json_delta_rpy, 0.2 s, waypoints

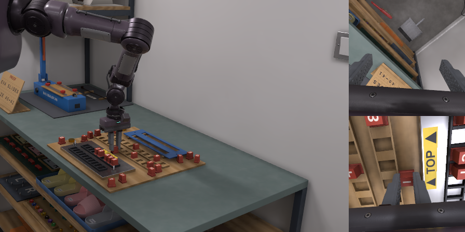R 296 -405 35, 0 0 -100, -71 70 0, 19. L 442 320 364, 0 0 -100, 0 100 0, 110. Base. Camera -1256 -801 683, 95 10 -31, 13 -99 5

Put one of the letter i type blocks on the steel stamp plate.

{"right": {"position": {"x": 0.2, "y": 0.1, "z": 13.2}, "rotation": {"roll": -0.1, "pitch": -0.1, "yaw": -0.5}, "grip": 0.00}, "left": {"position": {"x": -0.1, "y": -0.1, "z": 0.1}}, "base": {"forward": -0.3, "left": 0.4, "turn_left": 0.0}}
